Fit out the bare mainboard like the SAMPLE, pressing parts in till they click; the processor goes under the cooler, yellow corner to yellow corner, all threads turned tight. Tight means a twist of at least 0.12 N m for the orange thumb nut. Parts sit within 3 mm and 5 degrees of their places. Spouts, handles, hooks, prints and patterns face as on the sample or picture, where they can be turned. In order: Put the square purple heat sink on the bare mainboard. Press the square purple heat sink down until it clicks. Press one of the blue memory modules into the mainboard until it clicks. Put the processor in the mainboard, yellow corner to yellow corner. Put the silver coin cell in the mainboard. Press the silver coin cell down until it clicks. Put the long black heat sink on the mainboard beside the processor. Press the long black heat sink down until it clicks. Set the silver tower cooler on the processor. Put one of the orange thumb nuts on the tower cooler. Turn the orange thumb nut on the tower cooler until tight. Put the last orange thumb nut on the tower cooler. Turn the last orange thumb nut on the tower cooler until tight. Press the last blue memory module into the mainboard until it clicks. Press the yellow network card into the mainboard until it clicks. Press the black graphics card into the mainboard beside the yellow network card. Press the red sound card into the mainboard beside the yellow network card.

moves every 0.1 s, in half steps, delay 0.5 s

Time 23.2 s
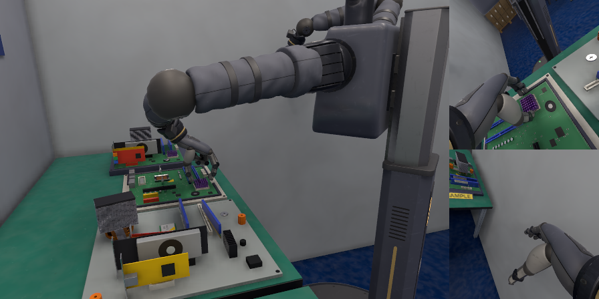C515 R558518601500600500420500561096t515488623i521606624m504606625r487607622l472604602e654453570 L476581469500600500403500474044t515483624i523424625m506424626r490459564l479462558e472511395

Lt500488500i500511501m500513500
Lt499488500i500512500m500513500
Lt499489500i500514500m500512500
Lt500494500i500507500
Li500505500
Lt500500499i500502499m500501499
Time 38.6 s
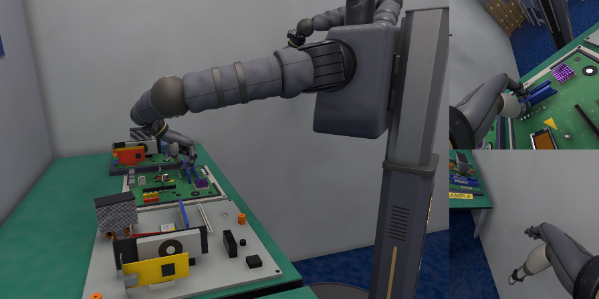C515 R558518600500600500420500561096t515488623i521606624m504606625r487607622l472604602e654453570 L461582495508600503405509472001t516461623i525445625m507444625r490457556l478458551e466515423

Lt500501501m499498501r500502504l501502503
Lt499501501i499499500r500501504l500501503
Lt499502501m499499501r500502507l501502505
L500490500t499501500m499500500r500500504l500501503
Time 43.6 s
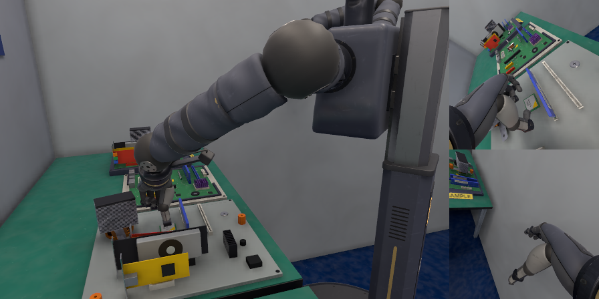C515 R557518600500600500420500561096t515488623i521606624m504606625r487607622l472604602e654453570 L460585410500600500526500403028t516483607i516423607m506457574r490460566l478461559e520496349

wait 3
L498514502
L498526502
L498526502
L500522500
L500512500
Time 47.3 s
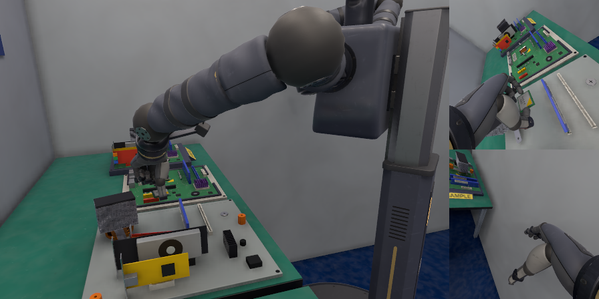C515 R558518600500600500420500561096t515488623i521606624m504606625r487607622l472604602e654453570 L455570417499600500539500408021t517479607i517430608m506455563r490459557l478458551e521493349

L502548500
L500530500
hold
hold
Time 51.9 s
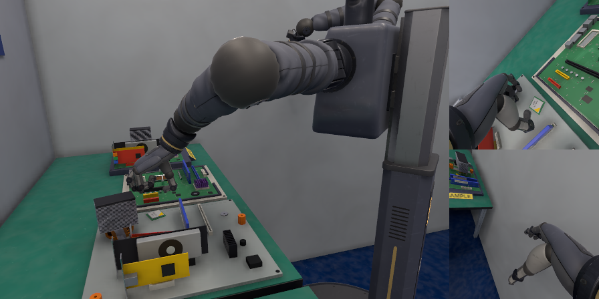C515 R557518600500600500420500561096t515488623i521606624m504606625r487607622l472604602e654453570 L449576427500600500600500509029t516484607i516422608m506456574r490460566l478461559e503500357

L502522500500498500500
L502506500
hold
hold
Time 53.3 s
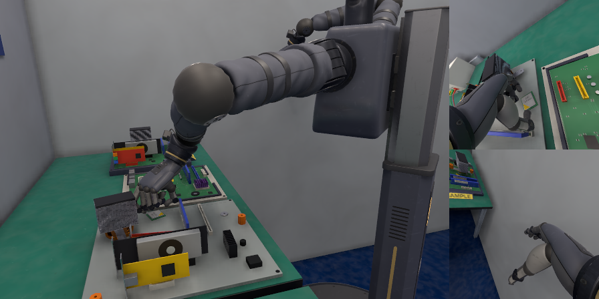C515 R557518600500600500420500561096t515488623i521606624m504606625r487607622l472604602e654453570 L450589427500600500582500557029t516484607i516422608m506456574r490460566l478461559e488508369

hold
Lt500495499i500504500
Lt500494499i500505500
hold
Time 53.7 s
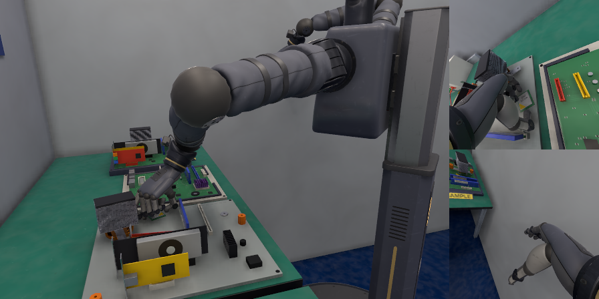C515 R557518600500600500420500561096t515488623i521606624m504606625r487607622l472604602e654453570 L449592427500600500582500558029t516484607i516423607m506456574r490460566l478461559e487509371

Li501505500
hold
Lt501499500i501504500
Lt500501500i500501500
Lt500498499i500503499m500500497r500500498l501500498
Lt500495499i500505499r500500497
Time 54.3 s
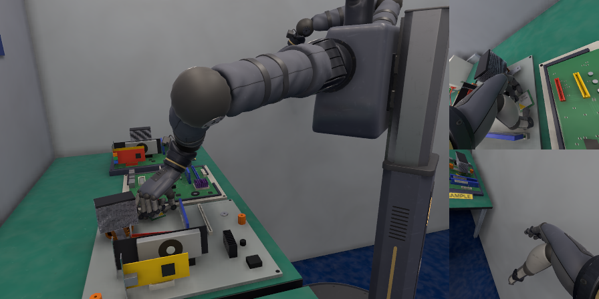C515 R557518600500600500420500561096t515488623i521606624m504606625r487607622l472604602e654453570 L449592427500600500582500558022t516478606i517427607m506456574r490460566l478461559e487509371

Lm500500497r500500497l501500497
Lt500494498i501507498m500500497r500500497
Lt500493498m500500497r500500497l501500498
Lm500500497r500500497l500500498
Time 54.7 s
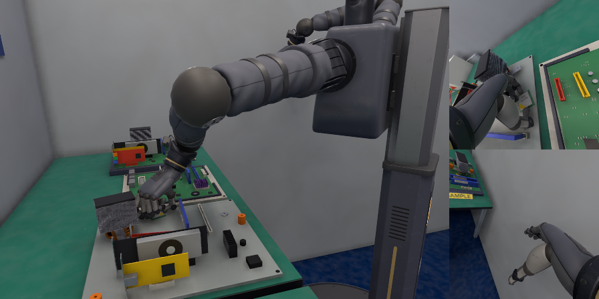C515 R557518600500600500420500561096t515488623i521606624m504606625r487607622l472604602e654453570 L450592427500600500582500558021t517479606i517429607m506456574r490460566l478461559e487509371

L500498500
L500484502m500500497r500499497l500500498
L498468508
L494460534500504500500m500500497r500499498l500499498
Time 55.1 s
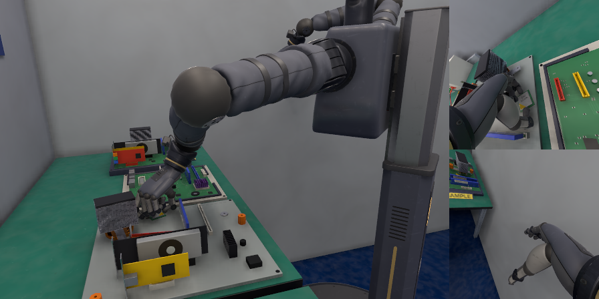C515 R558518601500600500420500561096t515488623i521606624m504606625r487607622l472604602e654453570 L450592427500600500582500558021t516478607i517429607m506456570r490460562l479461556e487509371

L493462564500508500500e468502536
L487472587500512500500m500499498r500499498
L485480599500518500500l500499499
L487488603500520500500
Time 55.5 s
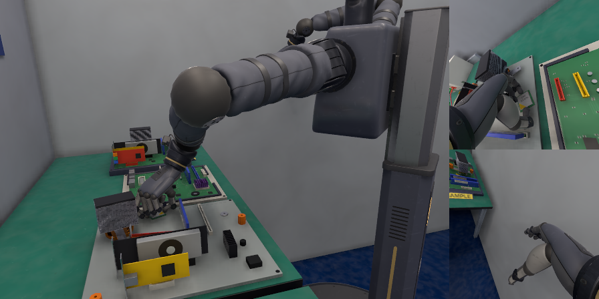C515 R557518600500600500420500561096t515488623i521606624m504606625r487607622l472604602e654453570 L450591427501600500582500558020t516478607i517429608m506456567r490460559l479461554e487509370

L487490601500518502500r499499499l500499499
L487492601500518502500
L487494603500520500500
L487496603502520500500
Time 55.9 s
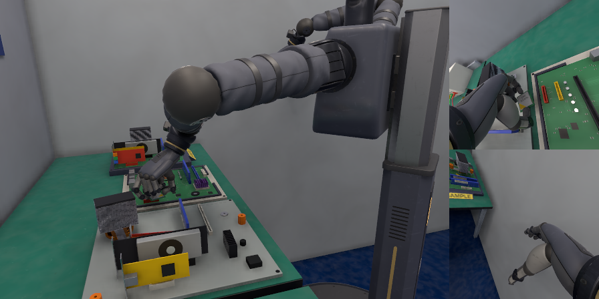C515 R557518600500600500420500561096t515488623i521606624m504606625r487607622l472604602e654453570 L448583440500600500585500553021t516478607i517429608m506456564r490459557l478460552e481510378

L487500599502518500500e478504581
L487512585500512500500
L491526566500508502500
L496532536
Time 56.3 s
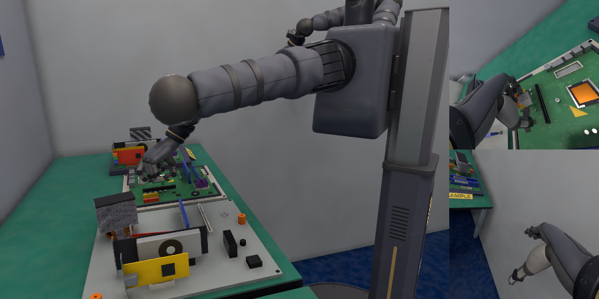C515 R557518600500600500420500561096t515488623i521606624m504606625r487607622l472604602e654453570 L445581463500600500592500540021t516478607i517429608m506455563r490458556l478458551e472514395

L499532510
L500518500502500500500
L500506498
L500500498
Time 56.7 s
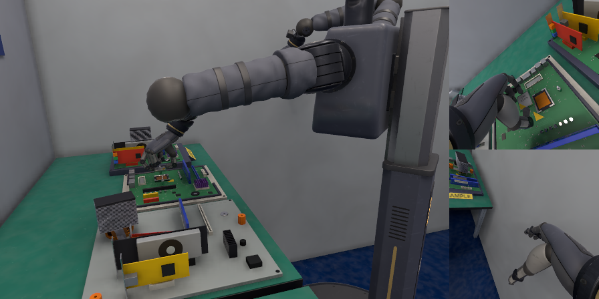C515 R557518601500600500420500561096t515488623i521606624m504606625r487607622l472604602e654453570 L442581484501600499596500528021t516478607i517429608m506455563r490458556l478458551e467516413

hold
hold
hold
hold
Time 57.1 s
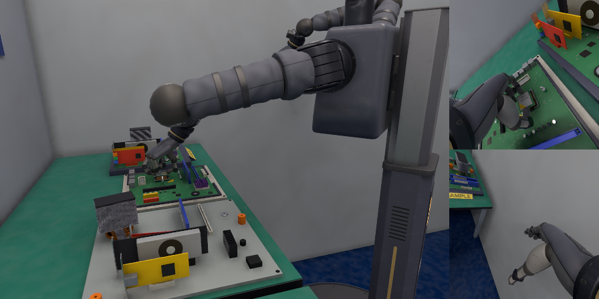C515 R557518600500600500420500561096t515488623i521606624m504606625r487607622l472604602e654453570 L441587489500600500596500526021t516478607i517429608m506455563r490458556l478458551e467519418

L500506500
L500514502
L500516502
L500512500
L500506500
hold
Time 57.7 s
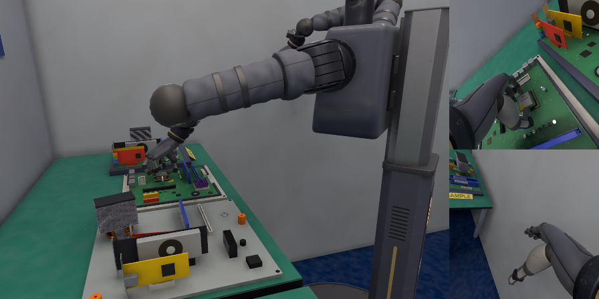C515 R557518600500600500420500561096t515488623i521606624m504606625r487607622l472604602e654453570 L441588489500600500596500526021t516478607i517429608m506455563r490458556l478458551e467519417

hold
Lt500497499i501504499
Lt500501500i500501500
Lt500502500i500498500
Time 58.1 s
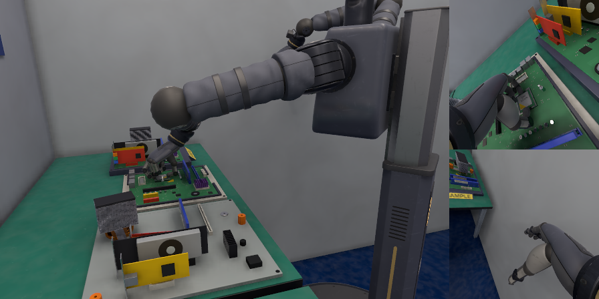C515 R557518601500600500420500561096t515488623i521606624m504606625r487607622l472604602e654453570 L441591489500600500596500526021t516478607i517429608m506455563r490458556l478458551e467521418

L500500500t499503500i499497500
Lt499504500i499495500
hold
Li500497500
Lm500501504r500502502l500501501
Lt501500500m500501507r500502506l501502505
Lm500501507r500501505l501501504
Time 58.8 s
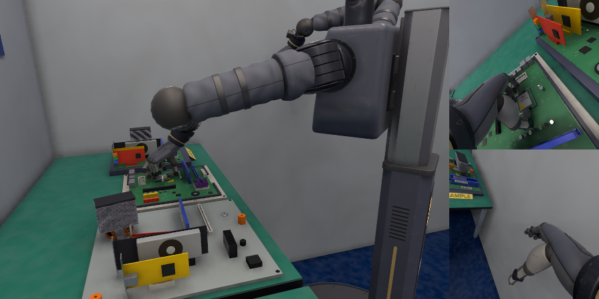C515 R557518601500600500420500561096t515488623i521606624m504606625r487607622l472604602e654453570 L441591489500600500596500526024t516481607i517427607m506455563r490458556l478458551e467521418

Lm500500506r500500503l500501502
Lm500500504r500500502l501502503
Lr500500502
Lr500500502
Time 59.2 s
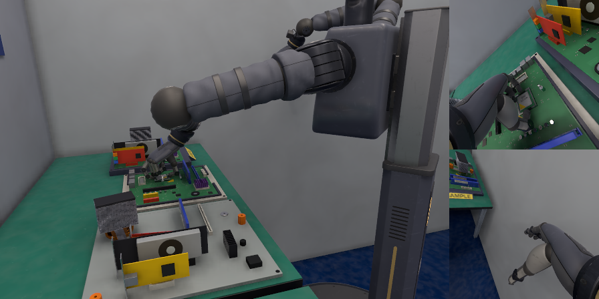C515 R557518600500600500420500561096t515488623i521606624m504606625r487607622l472604602e654453570 L441591489500600500596500526028t515483607i516424608m506456566r490459557l478459552e467521418

Lm500500501r500500502l500500501
L500492500r500500502l500499501
L500476500r500500502
L500474500r500500502l500499501
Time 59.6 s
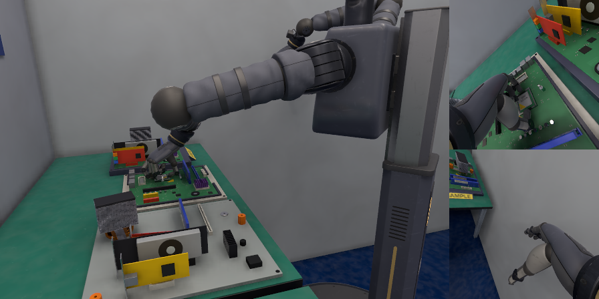C515 R557518600500600500420500561096t515488623i521606624m504606625r487607622l472604602e654453570 L441591489500600500596500526028t516483607i516423608m506457573r490460562l479462557e467521418

L500486500
hold
hold
L504478494t500495500i500504500
L513458485500504500500i500505500e499476478
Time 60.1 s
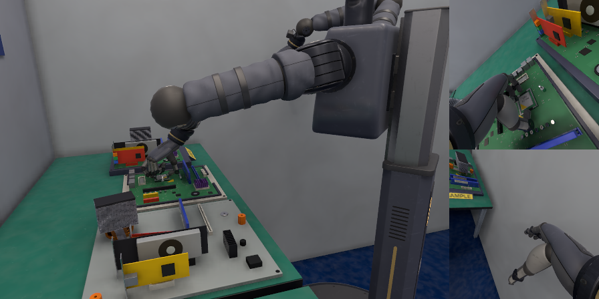C515 R557518601500600500420500561096t515488623i521606624m504606625r487607622l472604602e654453570 L441588489500600500596500526028t516483607i516423608m506457574r490460565l479461559e467520418

L532462462500522500500i500505500e505470442
L547478440500542500500t500498500i500504500e517474405
L552490435500558500500e530478387
L549496439500566500500t500499500i500501500
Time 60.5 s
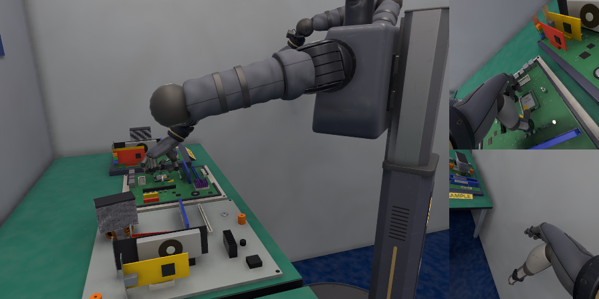C515 R557518601500600500420500561096t515488623i521606624m504606625r487607622l472604602e654453570 L441587489500600500596500526028t516483607i516423608m506457574r490460566l478461559e467519417

L549502443500568500500t500500499i500501500
L549504443500568500500t501495498i501506498m500500498r500500498l501500499
L547504442500568498500t500499500i500502500m500499500r501500500l501500500
L547504442500570498500i500498501m500500501r500500501
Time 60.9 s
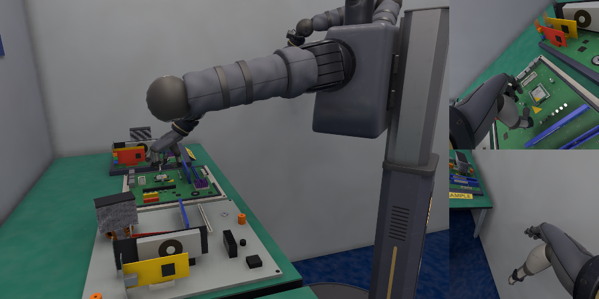C515 R557518601500600500420500561096t515488623i521606624m504606625r487607622l472604602e654452570 L448579482500600500600500510020t516478607i517429608m506457574r490460566l478461559e469514405

L547504442500570498500t500501501m500500501r500500501l500500501
L547506442500568498500
L543506448500560498500
L536504454500554500500
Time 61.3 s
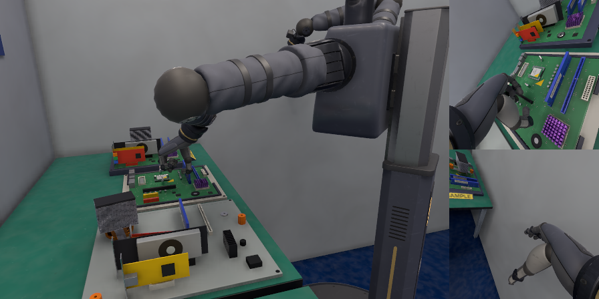C515 R557518601500600500420500561096t515488623i521606624m504606625r487607622l472604602e654452570 L459579468499600500591501459017t516476606i517432607m506457574r490460566l479461559e480509380

L532504458500552500500
L530504458500550498500
L532504460500550500500
L536504458500554500500
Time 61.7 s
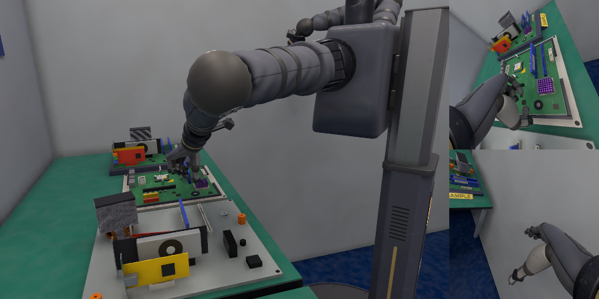C515 R557518600500600500420500561096t515488623i521606624m504606625r487607622l472604602e654452570 L469580455500600500558500419017t517476606i517430608m506456574r490460566l479461560e496503361

L541504452498558500500
L545504446500560500500
L549506441502554498500e535494484
L547512444500540498500e533494486
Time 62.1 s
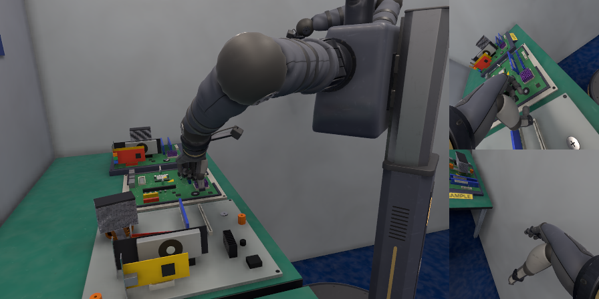C515 R557518600500600500420500561096t515488623i521606624m504606625r487607622l472604602e654452570 L477581445500600500522500402017t517475606i517430608m506456574r490460566l479461560e506498355

L530522466500520500500e514498495
L513526485e500502500
L502514496
L500504500
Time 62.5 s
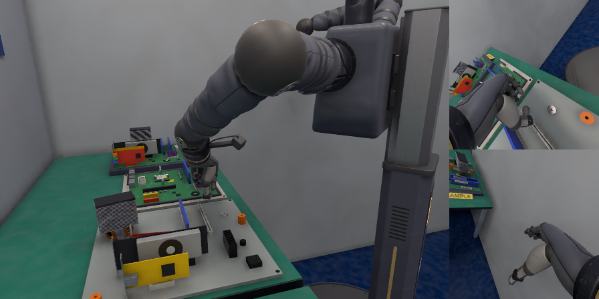C515 R557518601500600500420500561096t515488623i521606624m504606625r487607622l472604602e654452570 L486582435499600500480500402017t517475606i517430608m506456574r490460566l479461560e512495352

hold
hold
hold
hold
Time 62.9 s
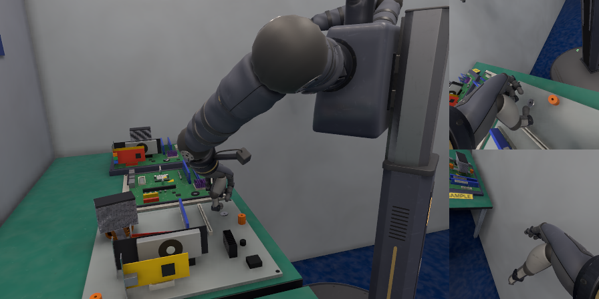C515 R558518600500600500420500561096t515488623i521606624m504606625r487607622l472604602e654452570 L493586426500600501462500407017t517475606i517430608m506456574r490460566l479461560e516495350

hold
L498514500
L498526500500498500500
L498526500
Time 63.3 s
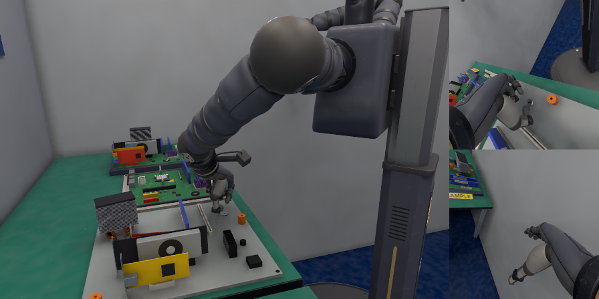C515 R557518600500600500420500561096t515488623i521606624m504606625r487607622l472604602e654452570 L493586426500600500462500407017t517475606i517430608m506456574r490460566l479461560e516495350

L500520500
L500512500
hold
hold
hold
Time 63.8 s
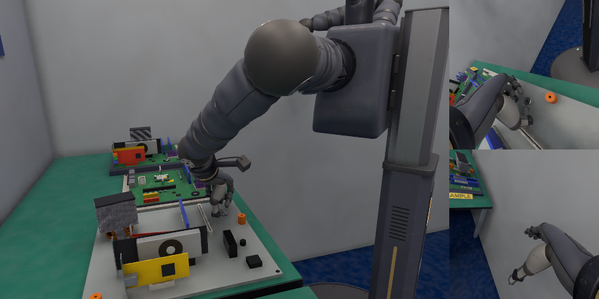C515 R557518600500600500420500561096t515488623i521606624m504606625r487607622l472604602e654452570 L493590426500600500463500407017t517475606i517430608m506456574r490460566l479461560e514496351

Lt501496500i500504500
Lt501495500i500505500
hold
Li500505501
hold
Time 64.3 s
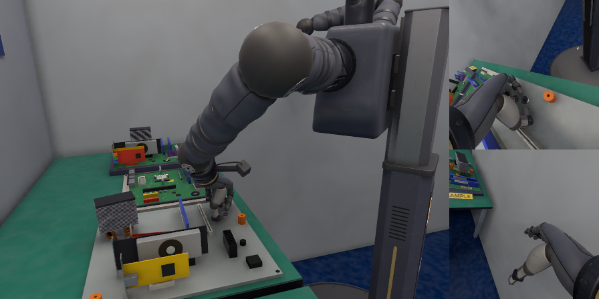C515 R557518601500600500420500561096t515488623i521606624m504606625r487607622l472604602e654452570 L492592426500600500463500407017t517475606i517431607m506456574r490460566l479461560e513496352

Lt500498500i501505500
Lt500497500i501505500
Lt500497500i501505500
Lt500499499i500502499
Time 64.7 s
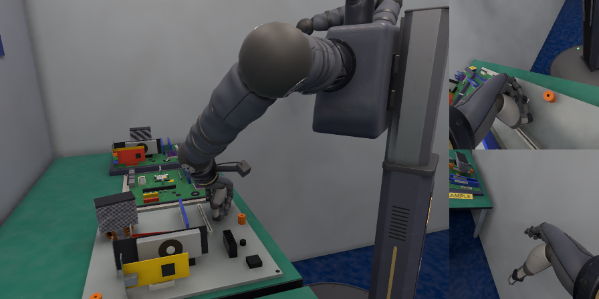C515 R557518600500600500420500561096t515488623i521606624m504606625r487607622l472604602e654452570 L492592426500600500463500407010t518471606i518435607m506457574r490460566l479461560e513496352

Lt500497497i500504497m500500498r500500498l500500498
Lt501494496i501506496m500500497r500500497
Lm500500497r500500497l501500497
Lt500496497m500500497r500500497
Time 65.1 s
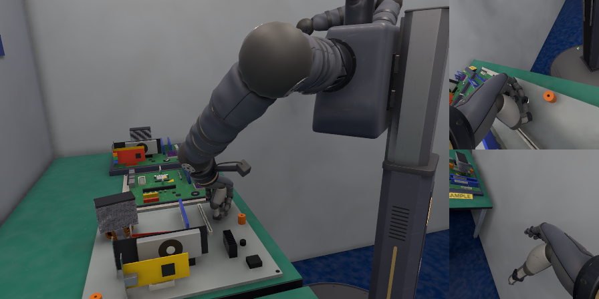C515 R557518601500600500420500561096t515488623i521606624m504606625r487607622l472604602e654452570 L493592427500600500463500407007t518470607i518439608m506457574r490460566l479461560e513496352

Lm500500497r500500497l501499497
Lm500500497r500500497
L500498500
L500482502m500500497r500500497l500500498
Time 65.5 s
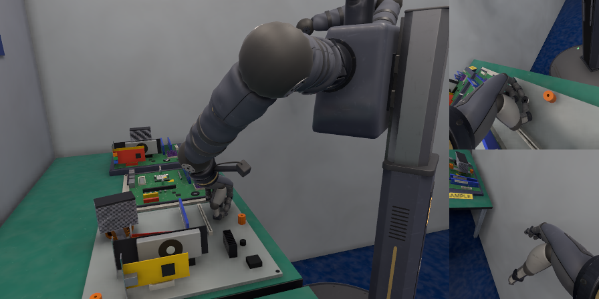C515 R557518600500600500420500561096t515488623i521606624m504606625r487607622l472604602e654452570 L492592426500600500463500407006t518469606i518439608m506457572r490460564l479461558e513496352

L496466508500504500500
L487462521498524500500m500500497r500499497l500500498
L478466535498546500500
L472478541500560500500m500499498l500499499
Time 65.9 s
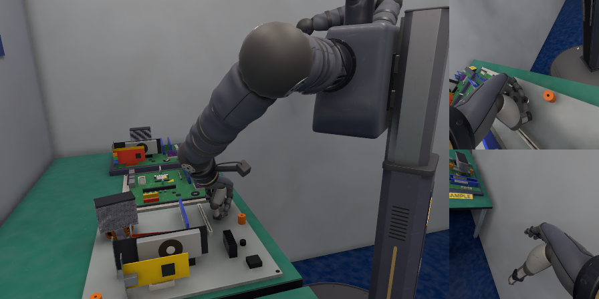C515 R557518600500600500420500561096t515488623i521606624m504606625r487607622l472604602e654452570 L492592426500600500463500407006t518469606i518439608m506456568r490460560l479460555e513496352

L474488539500566500500r499499499
L476490539500568500500
L476492537500568500500
L476494537500566500500t500496498m500499499r500498499l500499499
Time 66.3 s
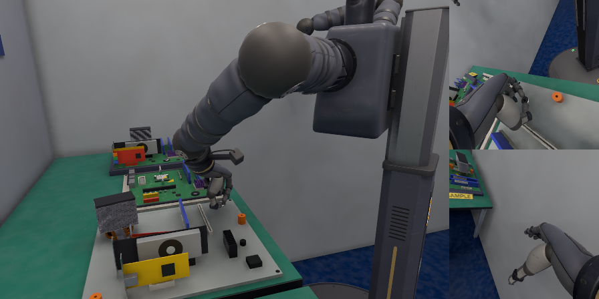C515 R558518600500600500420500561096t515488623i521606624m504606625r487607622l472604602e654452570 L491585430500600500452499413006t518469606i518439608m506456565r490459557l479460552e512496352

L476496539500566500500
L476496539498568500500e436520579
L476498539498568500500e442514581
L476500539500566500500e450512581
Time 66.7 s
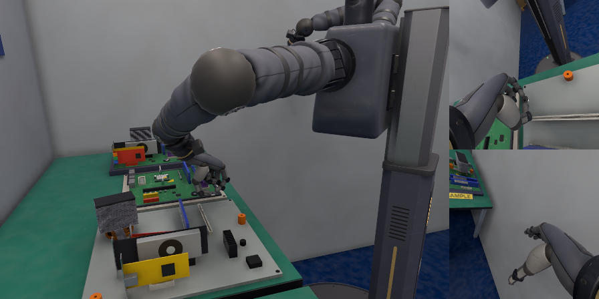C515 R557518600500600500420500561096t515488623i521606624m504606625r487607622l472604602e654452570 L485582438500600500415500447007t518469606i518439608m506455563r490458556l478459552e496503362

L478502539500566500500
L474512539500560502500
L474524539500550502500
L485532525498528500500
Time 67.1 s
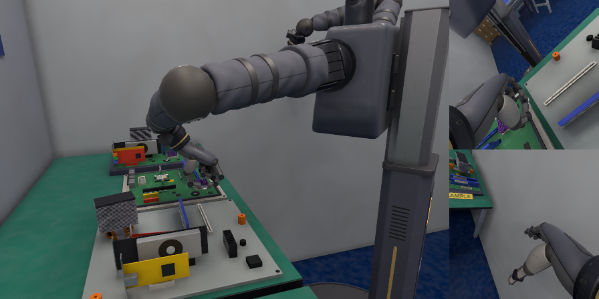C515 R557518600500600500420500561096t515488623i521606624m504606625r487607622l472604602e654452570 L479581447500600500400500497007t518469607i518439608m506454562r490457556l478458551e481509378

L496532508500510500500
L500520500
hold
hold
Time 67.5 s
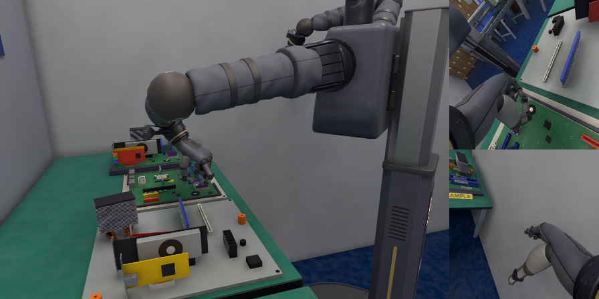C515 R557518601500600500420500561096t515488623i521606624m504606625r487607622l472604602e654453570 L474583456500600500410500543007t518469607i518439608m506454562r490457556l478458551e471512396

L500500500
hold
hold
hold
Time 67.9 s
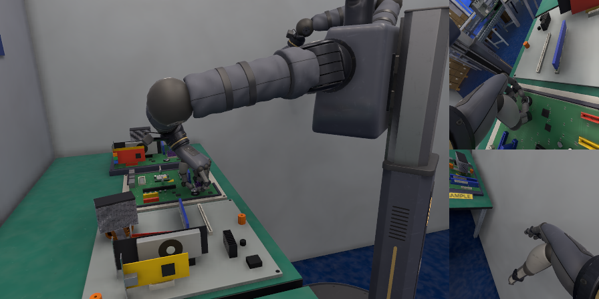C515 R557518600500600500420500561096t515488623i521606624m504606625r487607622l472604602e654453570 L473588458500600500414500551007t518469607i518439608m506454562r490457556l478458551e469515403

L502506500498496500500
L502510502498492500500
hold
L500502500
hold
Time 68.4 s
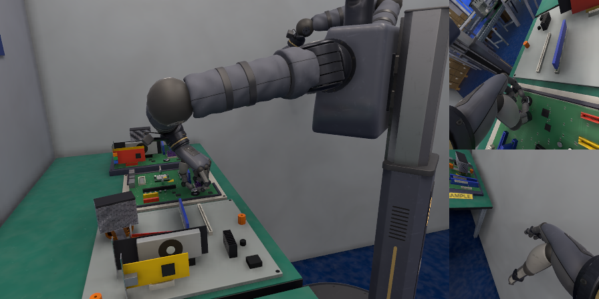C515 R557518601500600500420500561096t515488623i521606624m504606625r487607622l472604602e654453570 L472588458500600500414500551007t518469607i518439608m506454562r490457556l478458551e469515403

hold
hold
hold
hold
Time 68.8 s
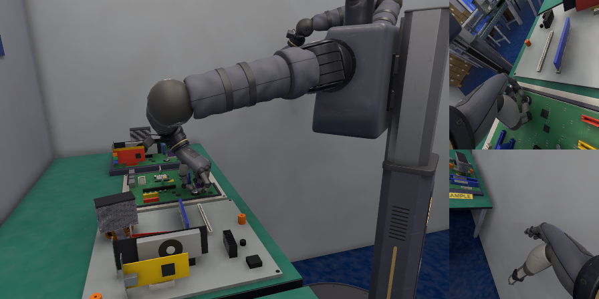C515 R557518601500600500420500561096t515488623i521606624m504606625r487607622l472604602e654453570 L473590458500600499412500548007t518469607i518439608m506454562r490457556l478458551e469516403

L500504500
L500508498502500502500
hold
hold
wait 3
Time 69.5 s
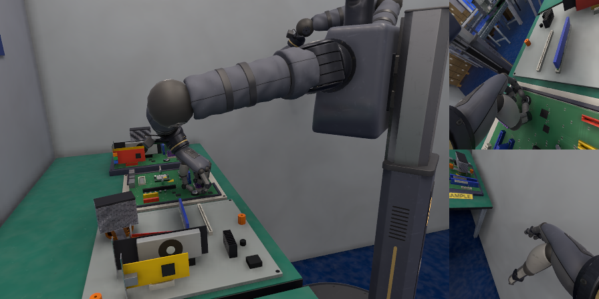C515 R557518600500600500420500561096t515488623i521606624m504606625r487607622l472604602e654453570 L473590458500600500412500548007t518469607i518439608m506454562r490457556l478458551e469516403

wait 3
L500502500t500498499i500503499
L500500500t501500500i500501500
Lt500502500i500498500
Lt500504501i500497500
Lt499505500i499495500
Lt500503500
Li500497500m500501502r500501502l500501501
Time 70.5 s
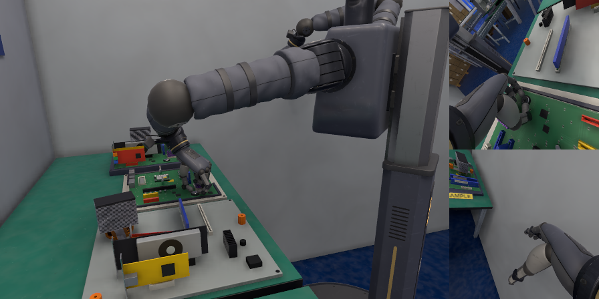C515 R557518601500600500420500561096t515488623i521606624m504606625r487607622l472604602e654453570 L473591458499600500412499548007t518469607i518439608m506454562r490457556l478458551e470516402

Li500499500m500501506r500502504l500502504
L500498500t500499500r500503505l501503504
L500484500m500500506r500501506l501501505
L500468500m500500505
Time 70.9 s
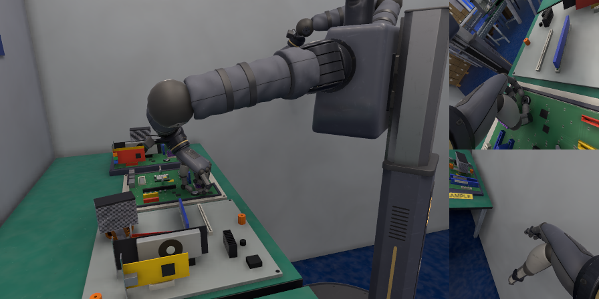C515 R557518600500600500420500561096t515488623i521606624m504606625r487607622l472604602e654453570 L473591458499600500412499548012t518473607i518436608m506454562r490457556l478458551e470516402

L500460500m500501505r500499503l500500503
L500462500r500500502e498478496
L500476500l500500502e498484500
L500492500r500501501
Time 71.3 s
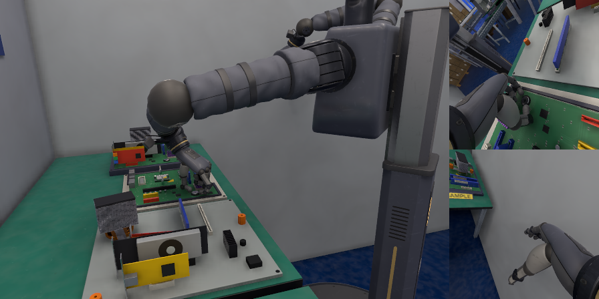C515 R557518600500600500420500561096t515488623i521606624m504606625r487607622l472604602e654453570 L473591458499600500412499548014t518474607i517433608m506456567r490459559l478460554e470516402

Lr500501501
hold
Li500499500r500500501
Lt512495502i499492503m500500506r500500502
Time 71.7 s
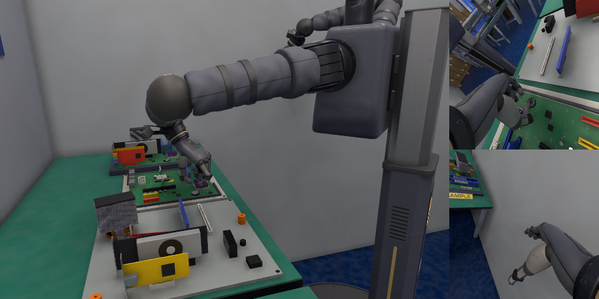C515 R557518600500600500420500561096t515488623i521606624m504606625r487607622l472604602e654453570 L473583458499600500412499548013t518473607i517433608m506457573r490459564l478461558e469513401

Lt535477499i500466509m498490531r500500516l501501506
Lt545459489i502443501m497448551r496474548l497492530
Lt534446475i508440487m498404528r493423546l486457544
Lt506446468i508465485m500408496r493403514l479425522
